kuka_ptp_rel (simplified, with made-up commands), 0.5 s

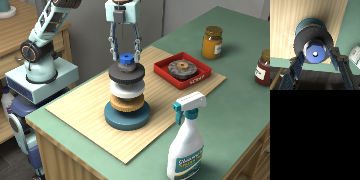R joints -13 33 -35 37 19 109 57, 575 -11 271, 8 -2 -100, 91 42 7, 60. Torso joints 450. Base. Camera 1220 -732 842, -52 62 -59, 76 65 0

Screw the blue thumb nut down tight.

PTP_REL {A1 3.95, A2 -0.89, A3 10.08, A4 -0.37, A5 -5.84, A6 -0.29, A7 -56.61}
